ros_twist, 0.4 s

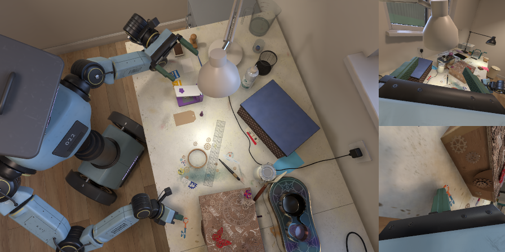R 586 -46 15, 68 11 -73, 72 11 69, 0. L 345 400 374, 98 -16 -7, -17 -98 -7, 110. Camera 573 52 1099, -14 23 -96, 86 51 0

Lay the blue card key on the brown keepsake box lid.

right_twist: {linear: {x: 0.029, y: -0.021, z: 0.034}, angular: {x: 0.00, y: -0.01, z: 0.15}}
right_gripper: {position: 0.000}
left_twist: {linear: {x: 0.000, y: 0.000, z: 0.000}, angular: {x: 0.00, y: 0.00, z: 0.00}}
left_gripper: {position: 0.110}
